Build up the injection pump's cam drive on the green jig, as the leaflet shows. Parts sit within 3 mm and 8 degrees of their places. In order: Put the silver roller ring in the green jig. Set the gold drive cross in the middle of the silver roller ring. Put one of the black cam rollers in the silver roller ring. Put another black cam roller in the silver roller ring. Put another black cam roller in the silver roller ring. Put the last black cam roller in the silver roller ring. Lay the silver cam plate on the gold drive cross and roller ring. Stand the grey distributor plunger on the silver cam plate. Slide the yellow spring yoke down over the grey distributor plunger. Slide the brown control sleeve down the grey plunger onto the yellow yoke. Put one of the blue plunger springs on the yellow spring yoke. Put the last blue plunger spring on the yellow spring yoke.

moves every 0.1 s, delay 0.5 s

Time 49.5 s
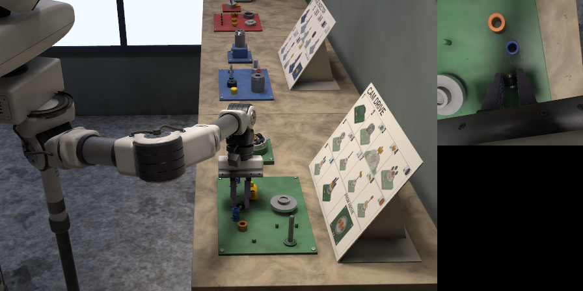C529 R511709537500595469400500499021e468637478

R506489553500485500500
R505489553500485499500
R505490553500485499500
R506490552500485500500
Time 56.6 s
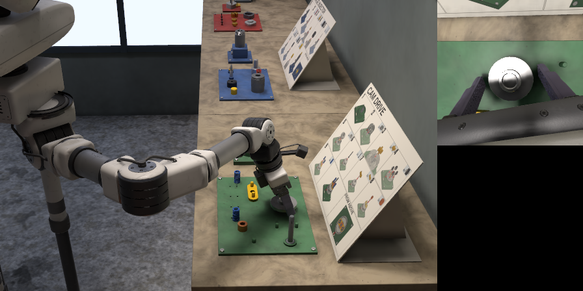C529 R540709539533594507523500403079e461647467

R499479502
R496475515500503500500
R494476530500507500500
R491483543500510500500
R490489549500512500500
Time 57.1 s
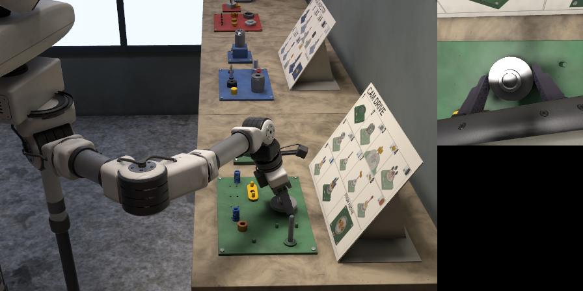C529 R540709539533594507523500403067e461647467

R489493551500512500500
R489493551500512500500
R489494551500512500500
R489494551500513500500
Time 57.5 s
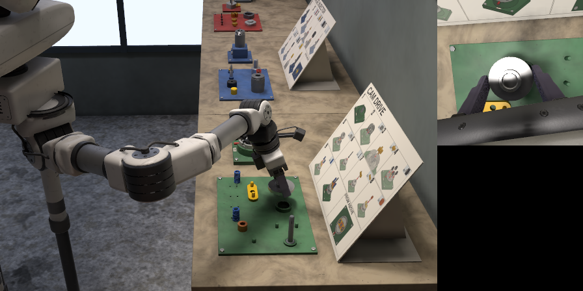C529 R538699547534594505516500401067e463642470

R489494551500513500500
R489493551500512500500
R489493551500512500500
R489495551500512500500
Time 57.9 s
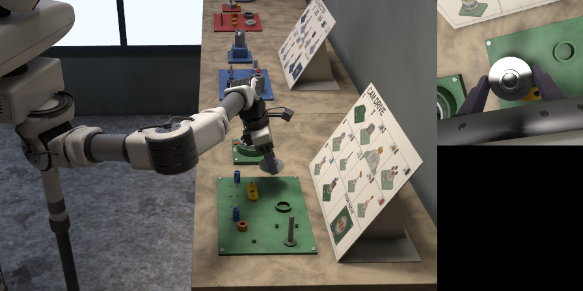C529 R534696569534594499498500400067e474637486

R489497549500512500500
R490498544500510499500
R492502532500507499500
R495505519501505500500
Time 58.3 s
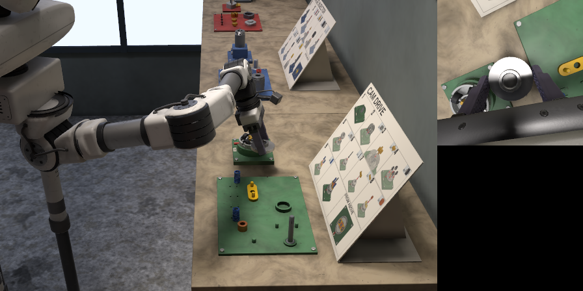C529 R529694591533594493480500402067e482634506

R498504508
hold
hold
hold
